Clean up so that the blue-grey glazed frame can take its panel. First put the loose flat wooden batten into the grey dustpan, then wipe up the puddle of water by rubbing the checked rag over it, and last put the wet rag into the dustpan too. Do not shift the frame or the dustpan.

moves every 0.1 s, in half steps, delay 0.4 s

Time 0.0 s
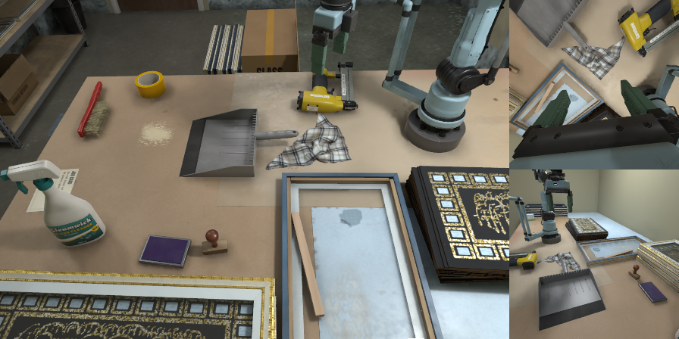C549 R539623435499600500559501581094

hold
R498510483496518500500
R492524456488548500500
R485538431483574498500
R482548414477594495460
R481554403474602489460
R480556401475602484460
R480556401475598479472
R481556399475598475500
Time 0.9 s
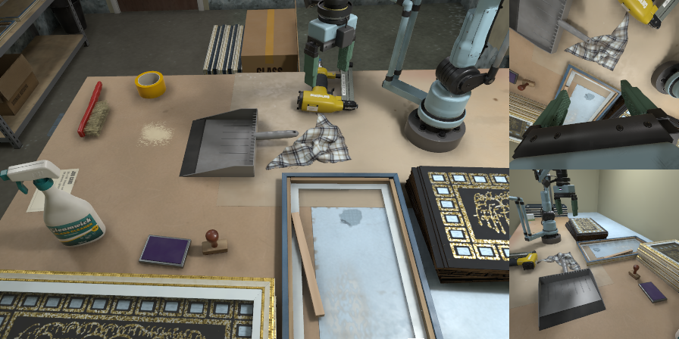C549 R536630422498599489590507544080

R481556399475598468500
R483558398474600462500
R483556402477600458500
R483554407478600452500
R483552411479596450500
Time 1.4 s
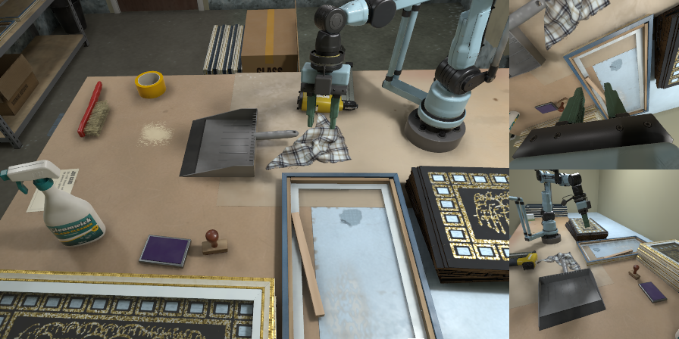C549 R531645395499595469590487457038

R484552413480594447500
R484550417482592442500
R486548421483590436500
R485546424484588433500
R486544428486586433500
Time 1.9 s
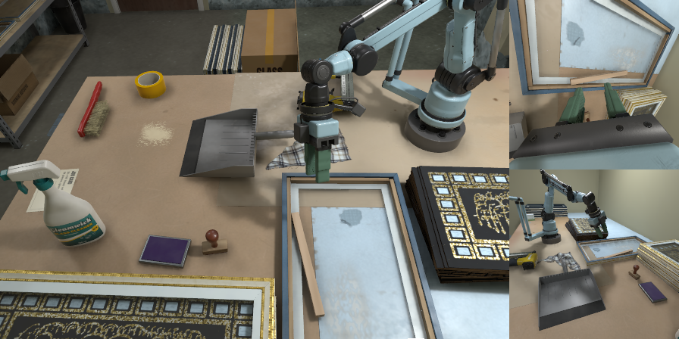C549 R527660371502587451513451414038

R487544430488584429500
R488544432487582427500
R490538440489572431500
R492532452492558440500
R494522469494538460500
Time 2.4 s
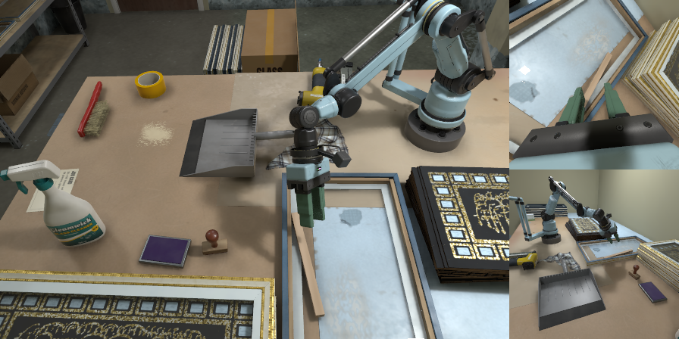C549 R524671353507577437431458441038

R497510486497518481500
hold
hold
R500502500
R501520490
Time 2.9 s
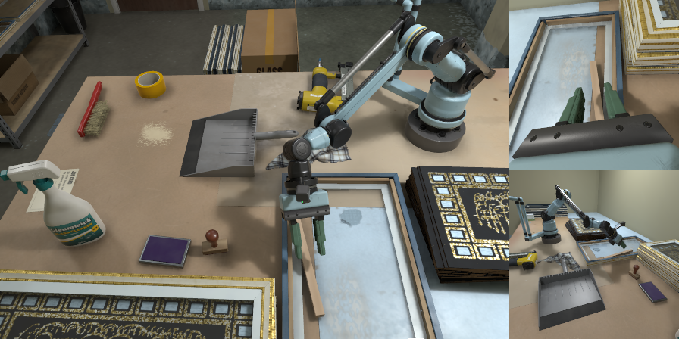C549 R522679340509568427401500487038

R503540480
R503546480
R504542486
R504536491
R501530493
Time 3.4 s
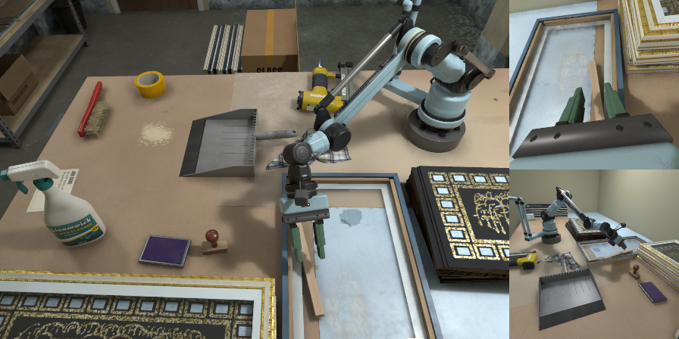C549 R522682339509568427401500488038

R500520496
hold
hold
R498498501500500500462
hold
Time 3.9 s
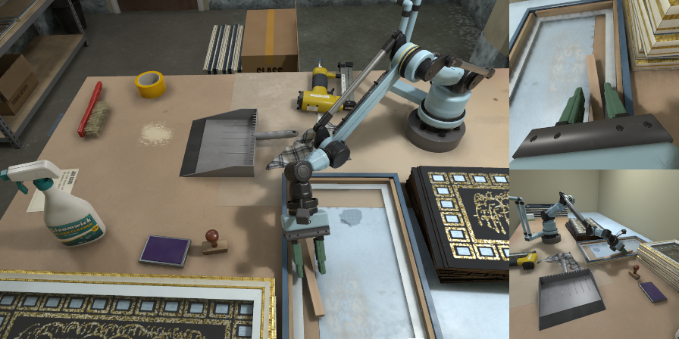C549 R523692335509568427401500488038

hold
hold
hold
hold
hold
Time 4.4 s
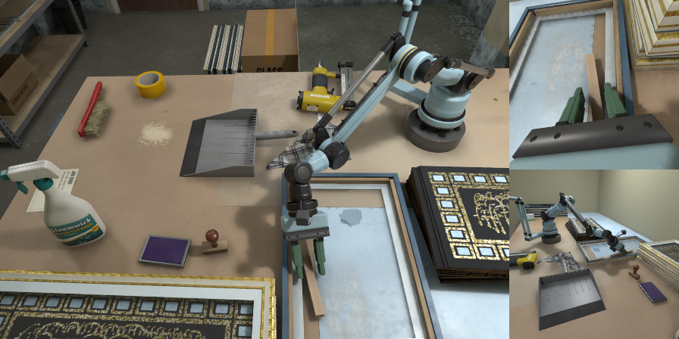C549 R522692335509568427401500488038

hold
R500496500
R500470500
R500440500
R501426502
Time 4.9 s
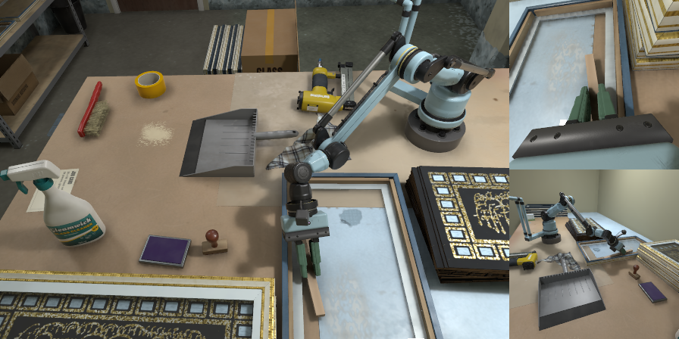C549 R522692335509568427401500488018

R500432500
R500458500
R500484500
hold
hold
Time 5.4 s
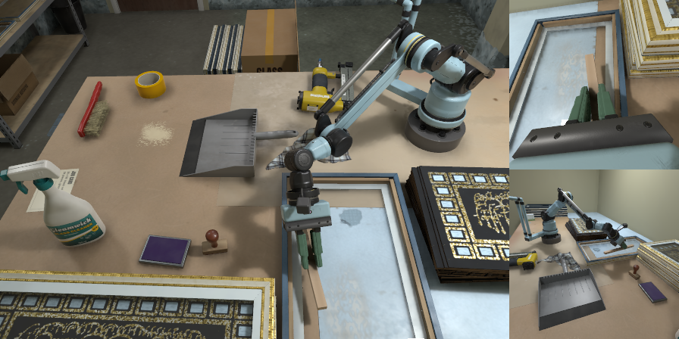C549 R523680336509568427401500488018

R484488525500506500500
R464474552500514500500
R450468575500520500500
R442468589500524500500
R437476596500528500500
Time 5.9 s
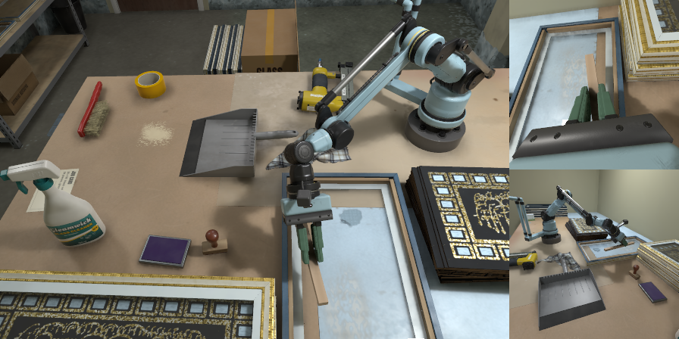C549 R522676336509568427401500488018

R433484598502528499500
R434492600502526499500
R434498600500526500500
R436502599500526500500
R434502600500526500500
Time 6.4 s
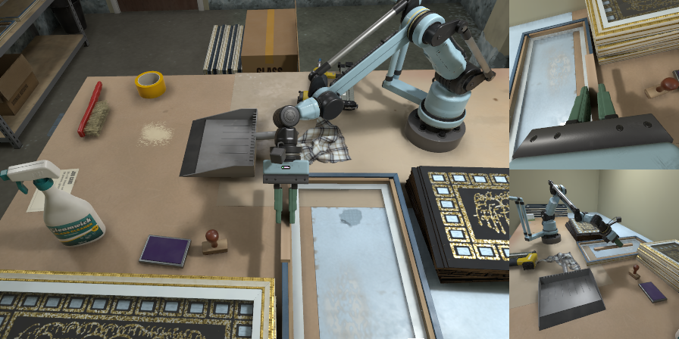C549 R508669358493568427400500509018

R434502600501526502500
R435504602501526502500
R435504602500526500500
R433504603500524500500
R435502602500524500500
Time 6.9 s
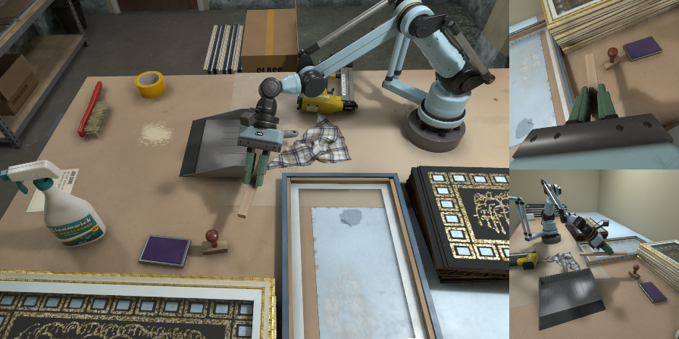C549 R489668387475568431406500534018

R435502602500524500500
R437502601500522500500
R437506601503522501500
R440518595501520502500
R449532581500518500500
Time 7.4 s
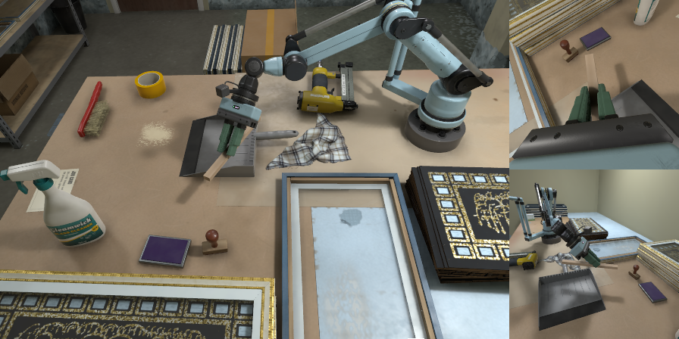C549 R473669411462568437415501552018

R465552556500512500500
R483566528
R493572508501502502500
R499570503
R502558499
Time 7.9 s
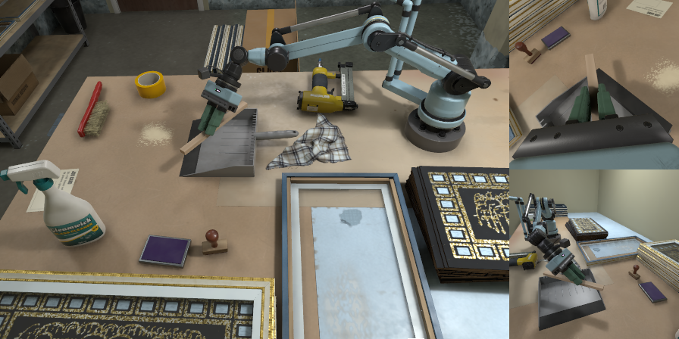C549 R457676436452568445425501567018

R500542500
R500522500
hold
hold
R500502500501500497520
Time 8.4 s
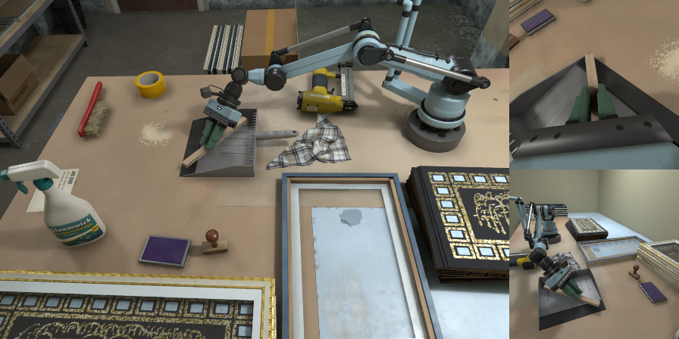C549 R457691437450568446426500567018

hold
hold
hold
hold
R502498499500500500500
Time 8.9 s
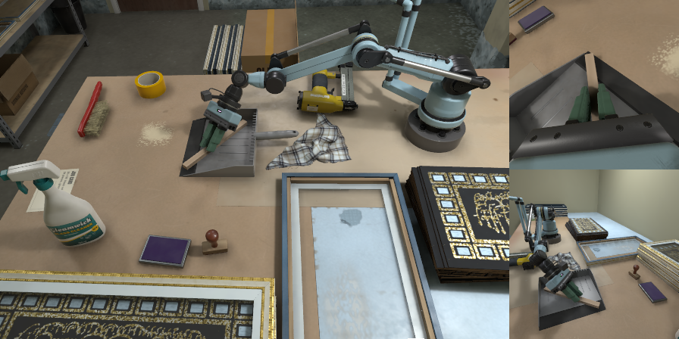C549 R457693437451568446426500567018

R502494499
R500470500
R502442499
R513420499
R533412498500498500500
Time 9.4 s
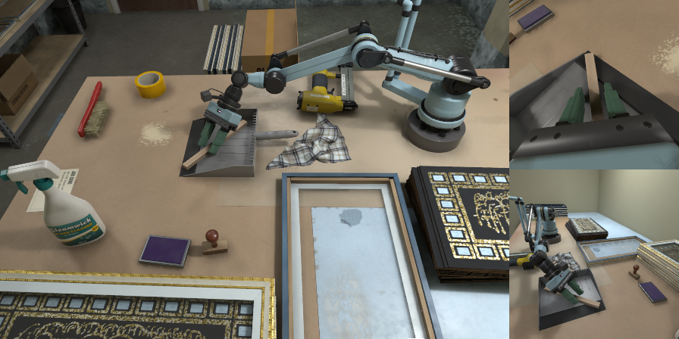C549 R457693437451568446426500567038

R563430495502490499500
R592460493504484498532
R607484491505480497500
R615494489505480497500
R615500489503480496500
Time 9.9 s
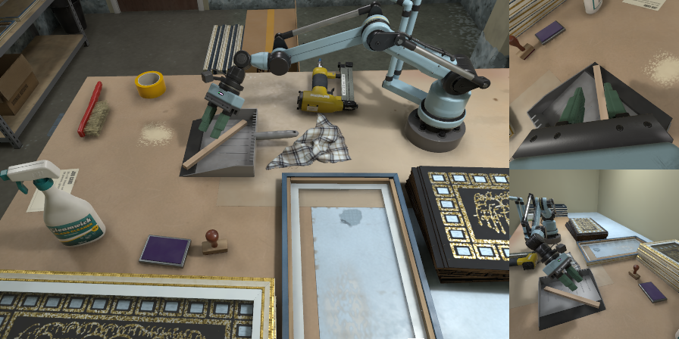C549 R461675437451568446425500566038

R613504490503480496500
R612506491503480496500
R613506490504482498500
R613506490502484499500
R612506491501486497500
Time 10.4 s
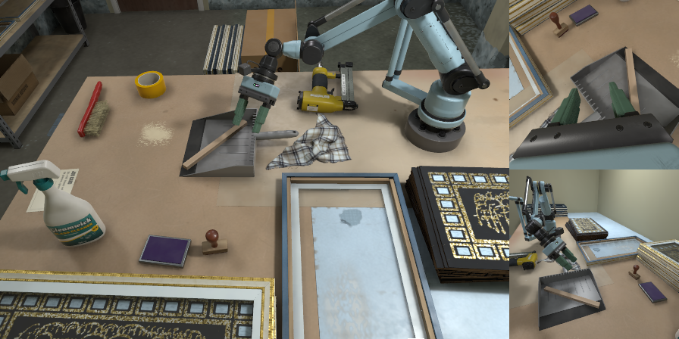C549 R493672434463571440414499552069

R613506490501486497500
R611506489501488497500
R594506492501490497500
R572506495501492497500
R539504497
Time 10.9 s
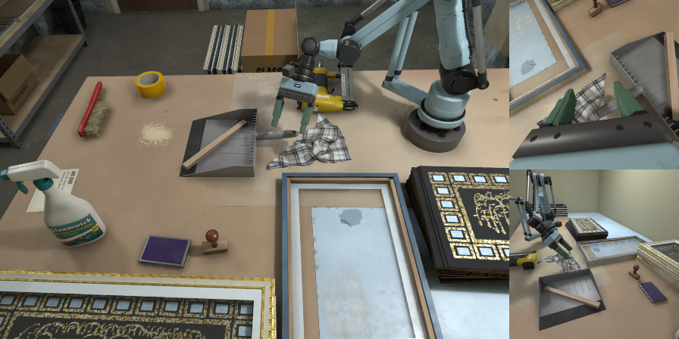C549 R522673432472573437408499540070

R513502499500498500500
hold
hold
R500530500
R500562500
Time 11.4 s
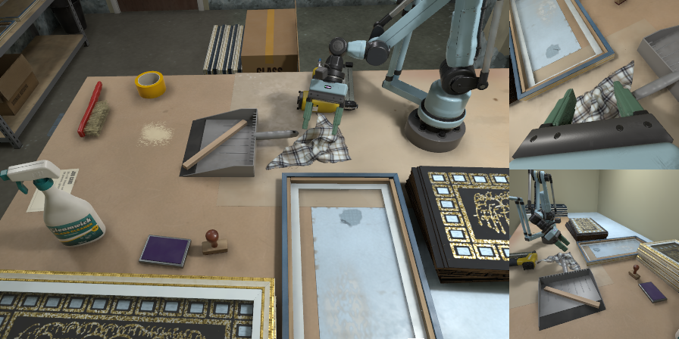C549 R537674430476573436406500535070

R499574498
R500572500
R500560500
R500546500
R500524500
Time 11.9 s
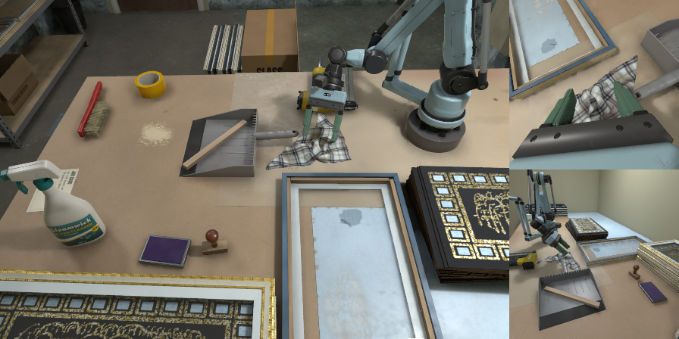C549 R537682431476573436406500535070

hold
hold
R500500500500500500490
R500500500500500500490
R500500500500500500490
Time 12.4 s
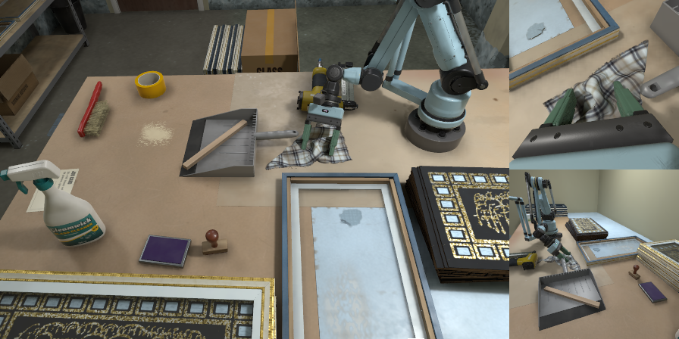C549 R537694430476573436406500535070

hold
hold
R500500500500500500490
R500500500500500500490
R500500500500500500490
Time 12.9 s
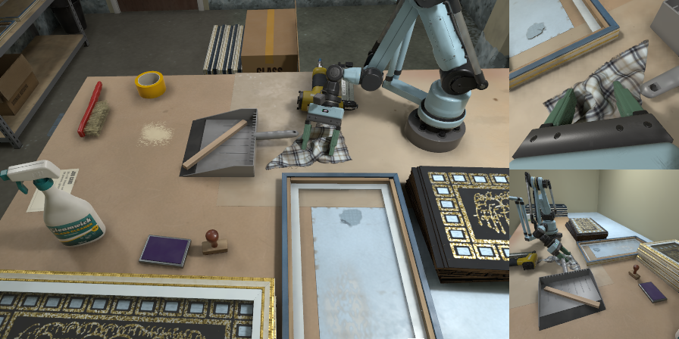C549 R537694430476573436406500535062

hold
hold
R500500500500500500490
R500500500500500500490
R500500500500500500490
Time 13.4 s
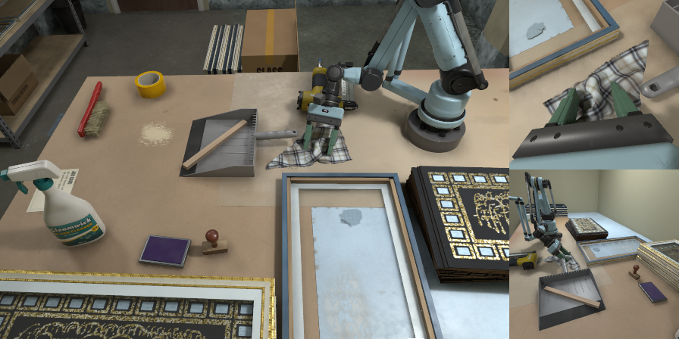C549 R537694430476573436406500535060

R500500500500500500490
R500500500500500500490
R500500500500500500490
R500500500500500500490
R500500500500500500490
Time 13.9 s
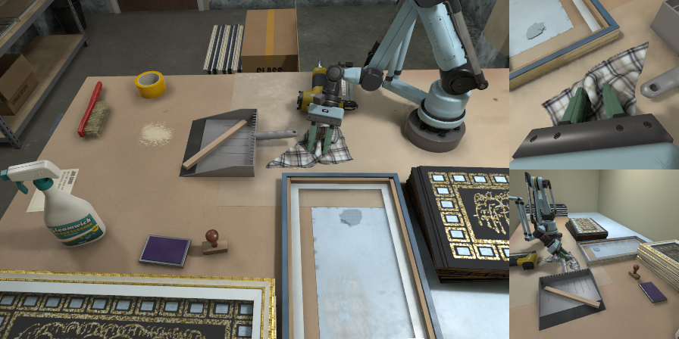C549 R537694430476573436406500535030

R500500500500500500493
R500500500500500500495
hold
hold
R500496500
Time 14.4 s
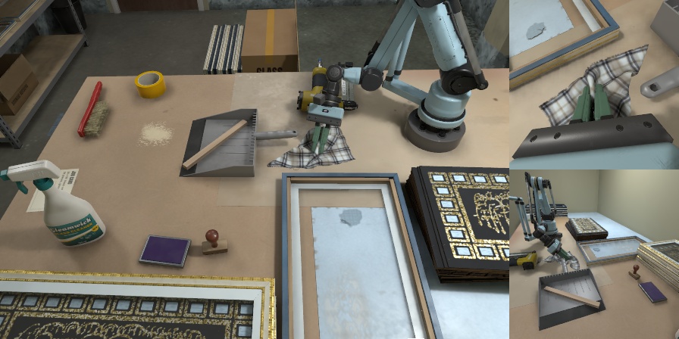C549 R537694430476573436406500535007

R500470500
R500440500
R501412497500498500500
R502396495500496500500
R504386491498490501500
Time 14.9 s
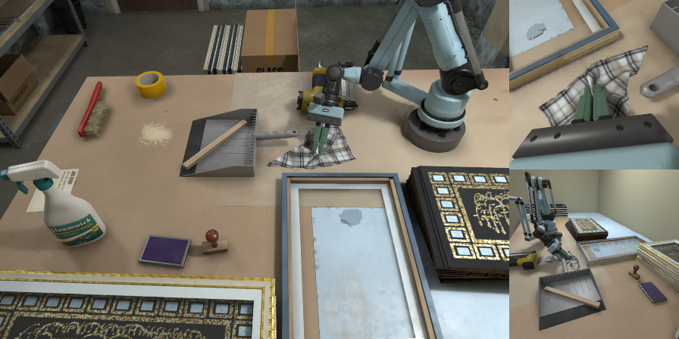C549 R537692430476573436406500535007

R504386486496486500500
R503388485494484501500
R505388484494484501500
R504406486496486502500
R503426489496488502500
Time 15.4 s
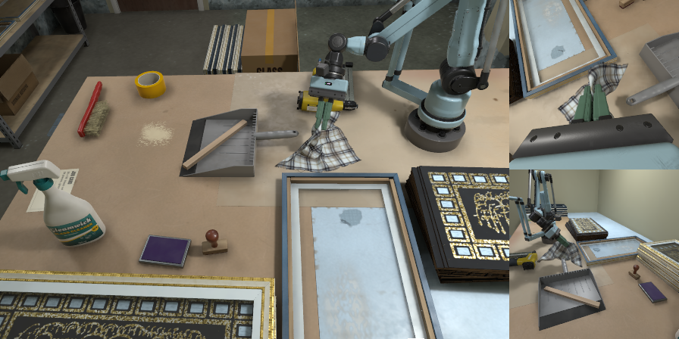C549 R538666429480573434404500529007

R501458493
R501484497
hold
hold
hold
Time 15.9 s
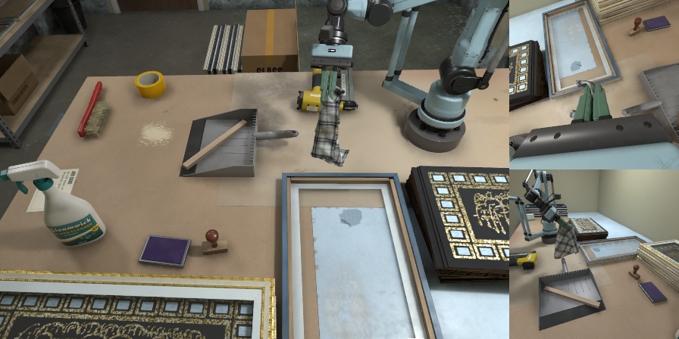C549 R539644426487571431402500519007

hold
hold
hold
hold
hold
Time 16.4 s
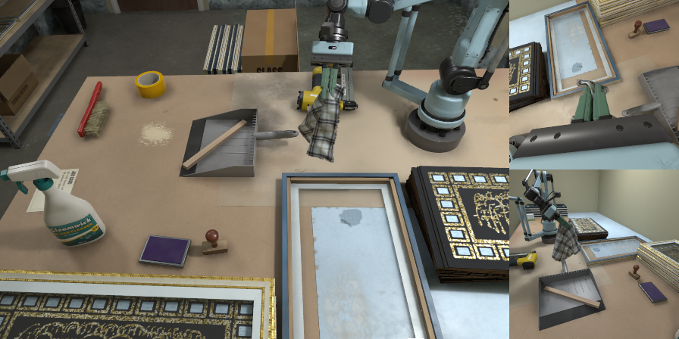C549 R539644426487570430402500518007

hold
hold
hold
hold
hold
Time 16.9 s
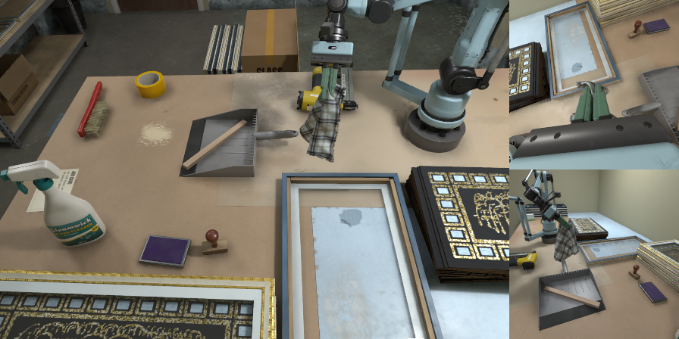C549 R539644426487570430402500518007

hold
hold
hold
hold
hold
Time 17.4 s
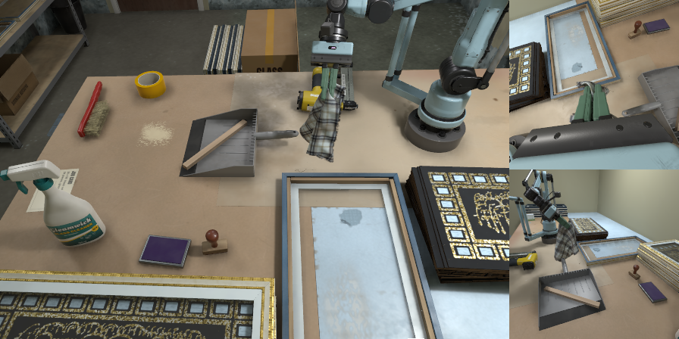C549 R539644426487570430402500518007

hold
hold
hold
R502500495500498500500
R508496468500494500500
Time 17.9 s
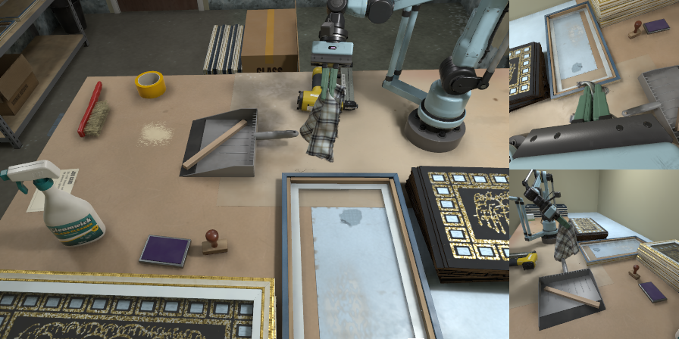C549 R539644426487570430402500518007

R515492437500490500500
R522490411500488500500
R526488394500486500500
R527488387500484500500
R529490386498482501500
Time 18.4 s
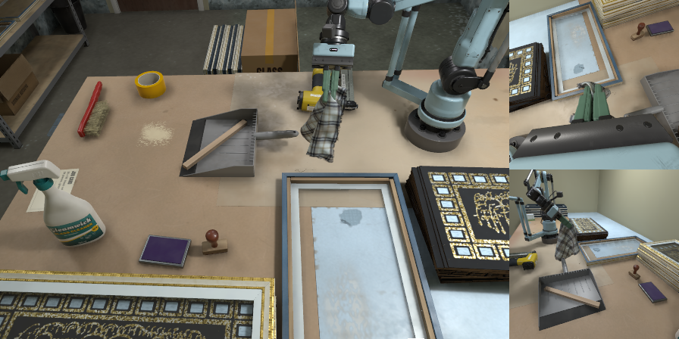C549 R541643419490570430401500514007

R527502387498486501500
R525522393497490499500
R522554411497490499500
R517582431497488499500
R511602458498490501500
